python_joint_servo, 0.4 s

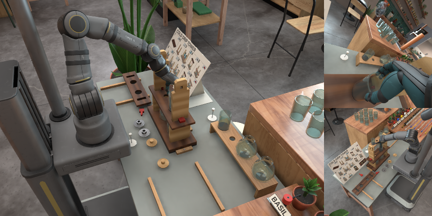R joints -95 26 -76 126 -15 33 80, 427 71 249, -1 1 -100, 71 -71 -1, 49, tips 12 8 105, 18 69 105, 3 70 105. Torso joints 577. Base. Camera 72 -788 1011, 24 70 -67, 94 -34 -3
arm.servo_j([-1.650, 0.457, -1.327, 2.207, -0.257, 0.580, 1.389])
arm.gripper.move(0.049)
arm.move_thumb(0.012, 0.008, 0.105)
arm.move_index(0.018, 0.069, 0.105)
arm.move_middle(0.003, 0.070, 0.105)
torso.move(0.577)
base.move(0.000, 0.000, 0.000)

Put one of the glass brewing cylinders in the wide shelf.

arm.servo_j([-1.620, 0.476, -1.295, 2.211, -0.243, 0.557, 1.391])
arm.gripper.move(0.034)
arm.move_thumb(0.012, 0.014, 0.104)
arm.move_index(0.018, 0.065, 0.105)
arm.move_middle(0.003, 0.067, 0.105)
